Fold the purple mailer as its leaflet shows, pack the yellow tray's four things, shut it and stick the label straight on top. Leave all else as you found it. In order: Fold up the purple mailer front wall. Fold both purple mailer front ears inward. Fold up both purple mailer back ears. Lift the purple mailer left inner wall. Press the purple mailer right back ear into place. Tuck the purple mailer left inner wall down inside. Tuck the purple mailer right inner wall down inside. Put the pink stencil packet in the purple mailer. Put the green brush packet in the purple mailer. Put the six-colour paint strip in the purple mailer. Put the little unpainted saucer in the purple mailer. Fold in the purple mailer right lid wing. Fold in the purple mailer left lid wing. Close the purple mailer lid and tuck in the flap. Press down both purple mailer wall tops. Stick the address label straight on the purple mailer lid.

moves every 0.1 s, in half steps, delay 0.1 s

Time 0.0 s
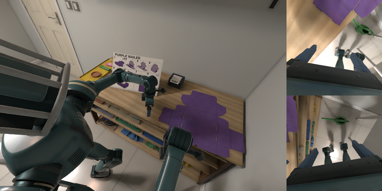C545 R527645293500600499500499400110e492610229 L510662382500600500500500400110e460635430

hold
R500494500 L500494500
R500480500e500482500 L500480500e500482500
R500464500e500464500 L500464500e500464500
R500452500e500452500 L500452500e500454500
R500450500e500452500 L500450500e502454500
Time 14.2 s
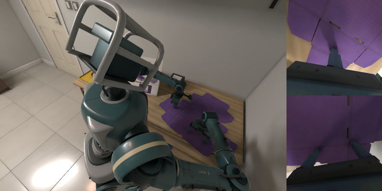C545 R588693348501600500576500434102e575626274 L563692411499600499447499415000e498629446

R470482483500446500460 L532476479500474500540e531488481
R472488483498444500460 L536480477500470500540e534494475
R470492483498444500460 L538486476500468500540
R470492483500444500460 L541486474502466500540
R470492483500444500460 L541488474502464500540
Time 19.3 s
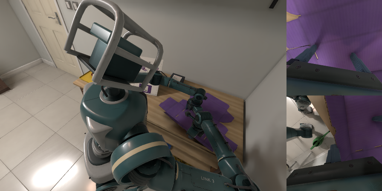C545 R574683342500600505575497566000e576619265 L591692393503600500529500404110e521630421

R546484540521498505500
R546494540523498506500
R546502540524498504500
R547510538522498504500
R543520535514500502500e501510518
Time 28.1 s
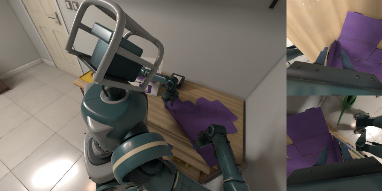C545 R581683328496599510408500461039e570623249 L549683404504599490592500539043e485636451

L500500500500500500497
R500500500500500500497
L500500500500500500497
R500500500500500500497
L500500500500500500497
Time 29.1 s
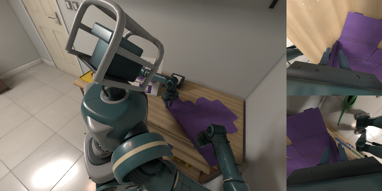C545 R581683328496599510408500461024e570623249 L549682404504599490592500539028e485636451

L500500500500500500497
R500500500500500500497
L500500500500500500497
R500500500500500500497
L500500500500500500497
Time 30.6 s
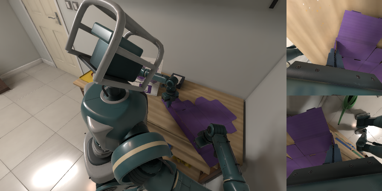C545 R581683328497599510408501462002e570623249 L549682404505599490592499539003e485636451

R515504510496460499500 L519500507506538503500
R531504519493426495500 L539500510510574504500
R534504528491408491507 L546500505512592502507
R527504531490404488500 L541500497514596498500
R519506533492404487500e520488554 L538498488515596496500e550478480
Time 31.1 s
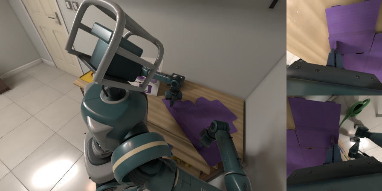C545 R586683331495600506433501426002e572622255 L555683406500600493600499497003e492634448

R514506537496404489500e516488549 L537498482509596497500e546478479
R508506540497404493500e513492545 L534498477504596499500e540482480
R501506541499404496500e509496542 L529500472502596498500e533486481
R494506539501404496500e506498535 L525498470502596498500
R488506539503406496500e505496531 L520498467501596496500
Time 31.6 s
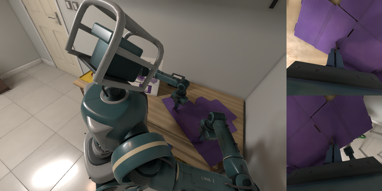C545 R589682340499600500512500401003e576620267 L563683401499600499563500422003e502630443

R482508534503406494500e504496525 L512498463501596494500
R477508531505404493500e502498512 L506500462500596490500
R473508526511404492500e500500500 L500500464498594488500
R474510520511416494500 L495500469496582489500
R495508503504482499507 L499498496496516497500
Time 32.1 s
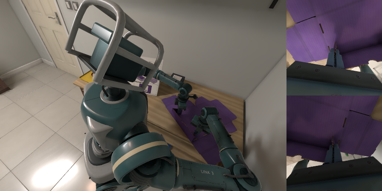C545 R584682348503600504583499444003e577618272 L566683392505600500482501402003e507627440

R518508487497554506510 L504498525497444506510
R528508474492594509505 L502498539498406510505
R527502470494602509523 L496500540498398510532
R520500465497604506500e497500479 L490500539499396506500
R514496466499596504540 L486498536500402502540
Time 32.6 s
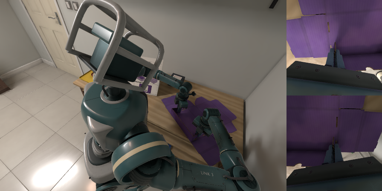C545 R587683345501600501555500417007e577620271 L566682397501600500521500402009e506629441

R506476475500564500535 L486478522500436500534e483492518
R498454488500526500540 L489456506500474500540
R493442495500504500534 L492442499500496500533
R488446496500494500540 L490446496500504500540
R482462497500474500540 L485460490500526500540
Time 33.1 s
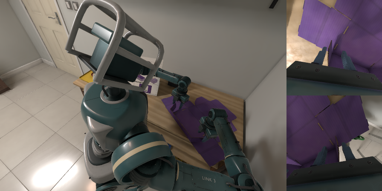C545 R588676340500600501511501401052e576617265 L563675401500600500564500423054e503627444

R474476498500452500540 L479476480500548500540
R470488497498440500540 L477488478500560500539
R468492499500438500500 L477494478500562500500
R467496501500438500500e501490496 L477496480500562500500
R470496499500438500500 L477496478500562502500
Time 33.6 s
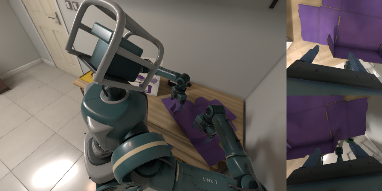C545 R582669339500600500549500413097e576614264 L558668397501600500529500404099e502624446

R470496499500438500500 L477494478500562502500
R470496497500444500500 L479496480500558500500
R480498499500464500500 L486498488500536500500
L495500495500514500500
hold
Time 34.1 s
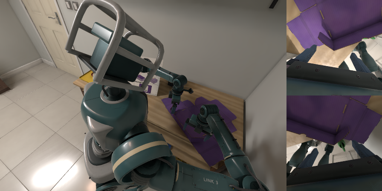C545 R575668339500600501583500445110e576613263 L553667392501600500481500402110e502623446

hold
R493524505498504500500 L494524499500496500500
R488552510498506500500 L490550498500494502500
R490568511 L492566501e488526500
R501562506500502500497 L500562500500498500497e492520499
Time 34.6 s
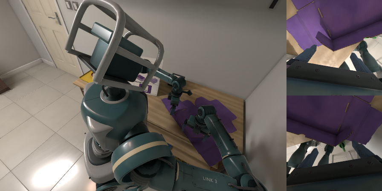C545 R573673340500600500584500445110e576616265 L551672392500600500481500402110e501625446

R509544508 L510544500
R516524515500498500497 L520524499500502500497
R517510521500486500500 L527510498500514500497
R515504523502470500497 L527504496500528500500
R513500522502458498500e505490521 L525500494498540498497
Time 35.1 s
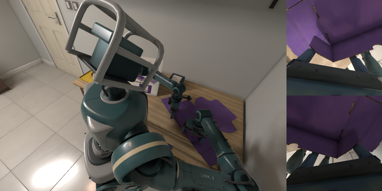C545 R576683343500600499585500448104e576620269 L555682392499600500478500403104e502629444

R509500522504454499497 L522500491496546497500
R505498521506452501500 L516500488494548497497
R499500518508452501497 L512498488495548495500
R493500515508452501500 L507498485493548495497
R488500510508452501497 L501500484495548495500
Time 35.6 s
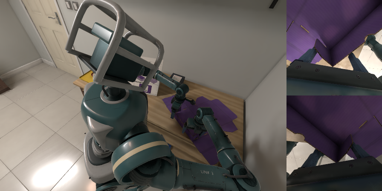C545 R577683349499600503599502486095e577619272 L560682389501600497441498419098e505628442

R487498508508452499500 L494500485495548495497
R485500504508454499497 L492500487495544493500
R489500502504470499500 L493500493497528495497
R496500501502490500497
L500500498498502500497
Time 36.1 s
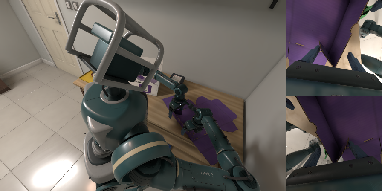C545 R574683350497600508597501525089e577620271 L559682386504600492415499447089e504628443

R500500500500500500497
L500500500500500500497
R500500500500500500497
L500500500500500500497
R500500500500500500497
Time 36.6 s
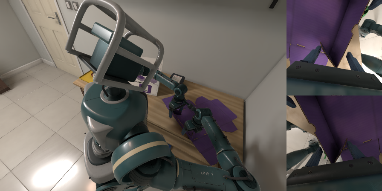C545 R574683350497600508597501525080e577620271 L559682386504600491415499447084e504628443

L500500500500500500497
R500500500500500500497
L500500500500500502497
R500500500500500500497
L500500500500500500497
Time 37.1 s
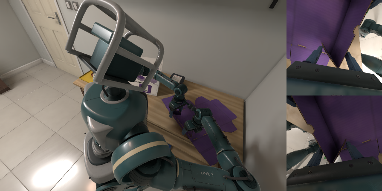C545 R574683350497600509597501525075e577620271 L559682386504600491415498447075e504628443

R500500500500500500497
L500500500500500500497
R500500500500500500497
L500500500500500500497
R500500500500500500497
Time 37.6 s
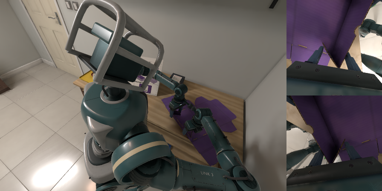C545 R574683350497600508597501525066e577620271 L559682386503600491415498447069e504628443

L500500500500500500497
R500500500500500500497
L500500500500500500497
R500500500500500500497
L500500500500500500497
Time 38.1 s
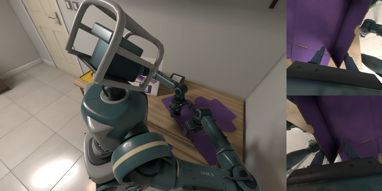C545 R574683350497600508597501525060e577620271 L559682386504600491415498447060e504628443

R500500500500500500497
L500500500500500500497
R500500500500500500497
L500500500500500500497
R500502500500500500497
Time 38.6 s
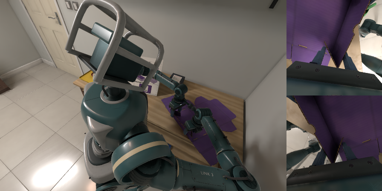C545 R574683350497600508597501525052e577620271 L559682386504600491415499447054e504628443

L500502500500500500497
R500502500500500500497
L500502500500500500497
R500500500500500500497
L500500500500500500497
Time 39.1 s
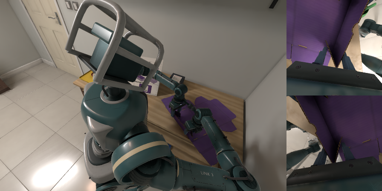C545 R574683350497600509597501525046e577620271 L559682386504600491415499447046e504628443

R500500500500500500497
L500500500500500500497
R500500502500500500497
L500500500500500500497
R500500500500500500497
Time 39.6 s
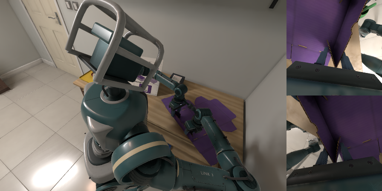C545 R574683350497600508597501525038e577620271 L559682386504600491415499447040e504628443

R500500500 L500500500500500500497
R500500500500500500497
L500500500500500500497
R500500500500500500497
L500500500500500500497
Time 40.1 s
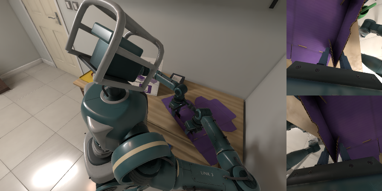C545 R574683350497600509597501525032e577620271 L559682386504600491415499447032e504628443

R500500500500500500497
L500500500500500500497
R500500500500500500497
L500500500500500500497
R502500500500500500497
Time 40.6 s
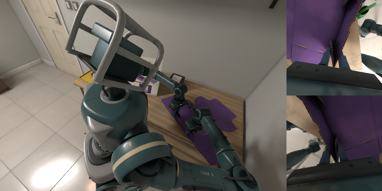C545 R574683350497600509597501525024e577620271 L559682386504600491415499447026e504628443

L500500500500500500497
R500500500500500500497
L500500500500500500497
R500500500500500500497
L500500500500500500497
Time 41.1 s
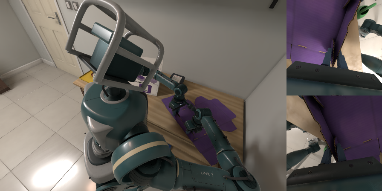C545 R574683350497600509597501525018e577620271 L559682386504600491415499447018e504628443

R500500500500500500497 L500500500500500502496
hold
L500500498500500500500
hold
R502500500500504502540 L502500500500496500533
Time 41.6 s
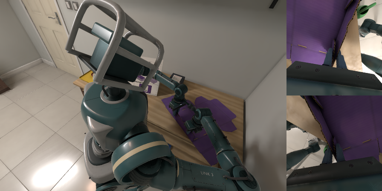C545 R574683350497600509597501525013e577620271 L559682386503600491415498447014e504628443

R514500500497518504500e503490509 L509500508502480502500
R526500500493534503540e502492511 L514502514504464503540
R525500496492542501540 L512502516503454505540
R514502490492544501540 L504500515503452505540
R506502487492544499540 L496500513505452505540e500498502
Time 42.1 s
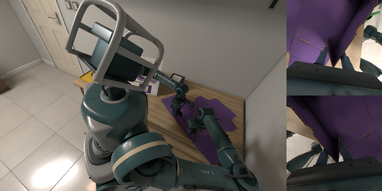C545 R578683350497600506600503505042e577619272 L561682388503600494429498430046e505628442

R503500484494544499540 L490500515505452505540e497498504
R499500482494544499540 L486500514506452503538e495498505
R497500481494542499533 L484500510506456503500
R496500489496526499500 L487500504504472503500
R499500496498510500500
